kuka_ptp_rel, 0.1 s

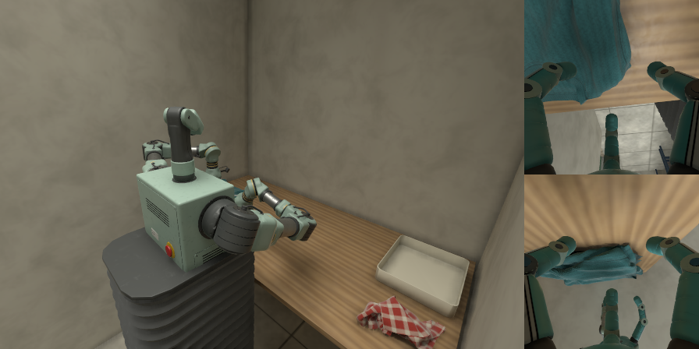R joints 65 -1 -77 98 -140 79 103, 404 238 905, 3 62 -78, -84 44 31, 90, tips 0 -54 146, 45 26 147, -45 27 147. L joints 104 76 -105 114 -121 106 -63, 399 421 951, 1 0 -100, 38 -92 0, 89, tips 0 54 147, 46 -26 147, -44 -26 147. Torso joints 355. Base. Camera -291 -629 1531, 67 66 -36, 71 -71 2

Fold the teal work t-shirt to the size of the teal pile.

R: PTP_REL {A1 -0.26, A2 -0.70, A3 -0.16, A4 -0.50, A5 -0.07, A6 -0.30, A7 -0.21}
R: GRIP(81.8)
R: SET_thumb({thumb_x 0.0, thumb_y -0.7, thumb_z 1.1})
R: SET_index({index_x 3.9, index_y 3.0, index_z 1.0})
R: SET_middle({middle_x -3.9, middle_y 1.9, middle_z 1.0})
L: PTP_REL {A1 0.23, A2 1.24, A3 0.24, A4 1.45, A5 -0.48, A6 0.67, A7 0.94}
L: GRIP(80.9)
L: SET_thumb({thumb_x 0.0, thumb_y -4.8, thumb_z 0.0})
L: SET_index({index_x -1.1, index_y 0.6, index_z 0.0})
L: SET_middle({middle_x 1.1, middle_y 0.6, middle_z 0.0})
